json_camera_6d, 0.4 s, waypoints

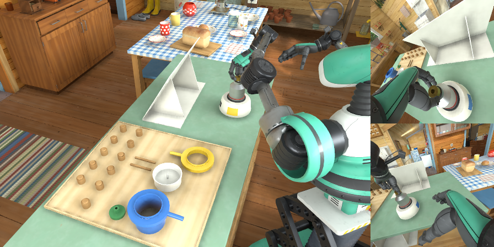R 508 -291 1403, -57 82 2, -68 -48 55, 96, tips 15 -12 123, 21 106 124, 4 106 125, -13 107 122, -28 104 102. L 245 -217 1339, 0 77 63, 96 -17 21, 28, tips 15 -24 125, 24 -66 126, 6 -68 126, -10 -40 66, -22 -39 59. Base. Camera 858, 0 -78 -63
{"right": {"position": [0.508, -0.291, 1.403], "rotation": [-0.457, -0.297, -0.838, -0.684, -0.484, 0.545], "gripper": 0.096, "thumb": [0.015, -0.012, 0.123], "index": [0.021, 0.106, 0.124], "middle": [0.004, 0.106, 0.125], "ring": [-0.013, 0.107, 0.122], "little": [-0.028, 0.104, 0.102]}, "left": {"position": [0.245, -0.217, 1.339], "rotation": [-0.269, -0.611, 0.745, 0.963, -0.170, 0.208], "gripper": 0.028, "thumb": [0.015, -0.024, 0.125], "index": [0.024, -0.066, 0.126], "middle": [0.006, -0.068, 0.126], "ring": [-0.010, -0.040, 0.066], "little": [-0.022, -0.039, 0.059]}, "base": [0.000, 0.000, 0.000]}

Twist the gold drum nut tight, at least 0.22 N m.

{"right": {"position": [0.508, -0.291, 1.403], "rotation": [-0.458, -0.297, -0.838, -0.684, -0.484, 0.546], "gripper": 0.096, "thumb": [0.015, -0.012, 0.123], "index": [0.021, 0.106, 0.124], "middle": [0.004, 0.106, 0.125], "ring": [-0.013, 0.107, 0.122], "little": [-0.028, 0.104, 0.102]}, "left": {"position": [0.246, -0.216, 1.340], "rotation": [0.482, -0.558, 0.676, 0.876, 0.296, -0.380], "gripper": 0.012, "thumb": [0.016, -0.037, 0.121], "index": [0.022, -0.064, 0.124], "middle": [0.006, -0.064, 0.123], "ring": [-0.010, -0.040, 0.062], "little": [-0.020, -0.039, 0.056]}, "base": [0.000, 0.000, 0.000]}
